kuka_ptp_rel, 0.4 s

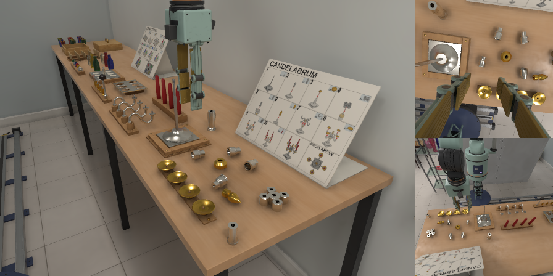R joints 12 44 103 -2 34 -10, 784 -164 214, -2 -1 -100, 0 -100 1, 60. Torso joints 220. Base. Camera 412 -921 507, 44 78 -45, 87 -50 -2

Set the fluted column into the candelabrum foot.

PTP_REL {A1 -6.47, A2 5.44, A3 -9.85, A4 0.02, A5 4.42, A6 6.45}
